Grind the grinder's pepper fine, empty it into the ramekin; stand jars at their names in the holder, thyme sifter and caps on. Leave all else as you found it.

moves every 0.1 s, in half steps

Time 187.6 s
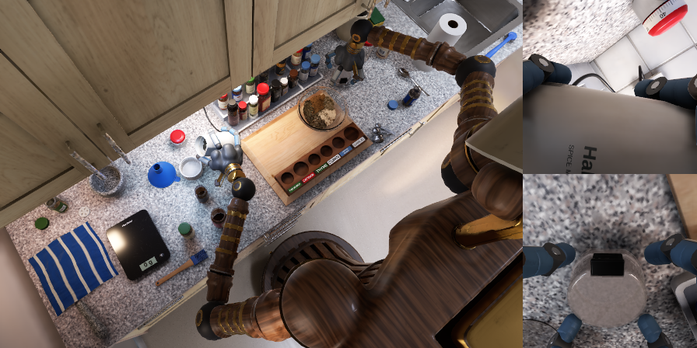C570 R593824488499600506421496561103t500438679i562500678m500562679r438500679e668722416 L458803397458533584414516451072t500548675i567502677m495456676r476499675e469780234

Lt498481494
Lt498482494
Lt498482494
Lt498482494
Lt498481494
Lt498481494
Lt498482494
Lt498482494
Lt498482494
R500490496 Lt498481494i474483495
R500482496 Lt498481494
R502468496e501480507 Lt498482494
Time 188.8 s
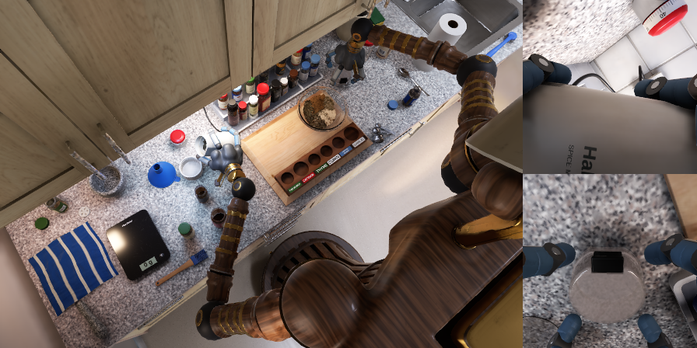C570 R593822487499600506421496561103t500438679i562500678m500562679r438500679e668722416 L458803397458533584414516451072t500548675i567502677m495456676r476499675e469780234

R500454496 Lt498482494
R501440492501498503500 Lt498482494
R501434483502494505500t500499500i501500500m500501500r499500500 Lt498481494
R503432468507488509500e546476483 Lt498481494
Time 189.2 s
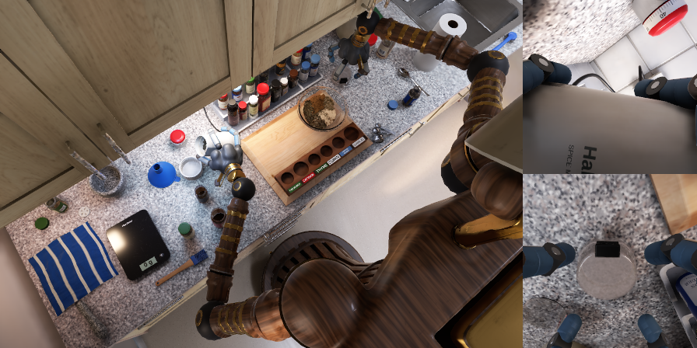C570 R593809485496600508419492558104t500438679i562500678m500562678r438500679e674716415 L458803397458533584414516451072t500548675i567502677m495456676r476499675e469780234

R506436450511480515500e570482464 Lt498482494
R506444431514472523500e590498441 Lt498482494
R503450416516466529500e595512425 Lt498482494
R493452410516464529500e586518421 Lt498481494
